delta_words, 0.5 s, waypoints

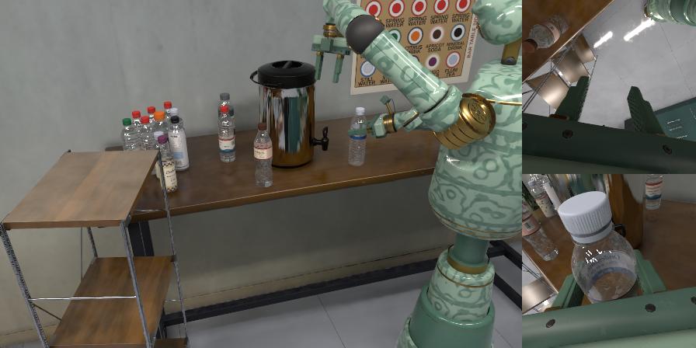R 325 623 1495, -85 32 43, 45 0 89, 56. L 193 379 1333, -14 97 -18, 81 1 -58, 52. Base. Camera 1839, -1 47 88, 100 3 0

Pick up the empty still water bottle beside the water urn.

R right 94 down 24 away 3 ccw 6 close 1 L right 89 down 33 away 65 tipaway 2 cw 34 tipright 10 open 3 B500500500
